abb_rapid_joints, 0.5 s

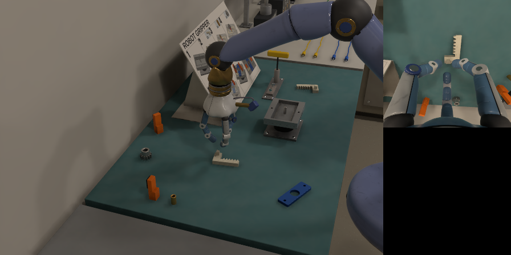R joints -16 39 -6 82 5 60 -70, 584 106 67, -1 0 -100, 20 98 0, 23, tips 0 -20 147, 17 10 147, -17 10 147. Torso joints 528. Camera 23 1076 817, 47 -70 -54, -84 -54 -4
MoveAbsJ [-15.7,38.6,-6.4,81.8,4.5,60.2,-69.9], vmax, fine, tool0;
g_MoveTo 23.5;
Set_thumb [0.0,-19.7,146.9];
Set_index [17.3,9.7,146.5];
Set_middle [-17.2,9.7,146.6];
Set_torso [528.5];

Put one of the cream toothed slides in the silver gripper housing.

MoveAbsJ [-15.8,41.7,-5.8,82.2,4.3,56.2,-70.2], vmax, fine, tool0;
g_MoveTo 23.9;
Set_thumb [0.0,-19.8,146.9];
Set_index [17.3,9.5,147.2];
Set_middle [-17.4,9.5,147.2];
